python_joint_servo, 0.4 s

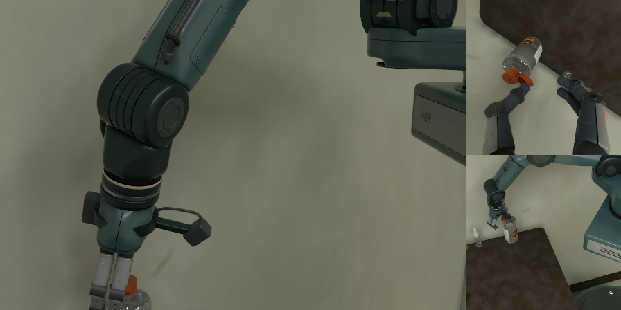R joints 31 -63 66 75 -26 38 -30, 562 98 174, 20 -20 -96, 14 97 -17, 39, tips 0 -27 123, 10 26 123, -10 26 123. Torso joints 763. Camera 477 673 484, -8 -96 -26, -100 8 0
arm.servo_j([0.534, -1.101, 1.144, 1.315, -0.457, 0.671, -0.524])
arm.gripper.move(0.039)
arm.move_thumb(0.000, -0.027, 0.123)
arm.move_index(0.010, 0.026, 0.123)
arm.move_middle(-0.010, 0.026, 0.123)
torso.move(0.763)

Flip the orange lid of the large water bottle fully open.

arm.servo_j([0.562, -1.159, 0.996, 1.410, -0.428, 0.725, -0.531])
arm.gripper.move(0.071)
arm.move_thumb(0.000, -0.043, 0.122)
arm.move_index(0.010, 0.041, 0.123)
arm.move_middle(-0.010, 0.041, 0.123)
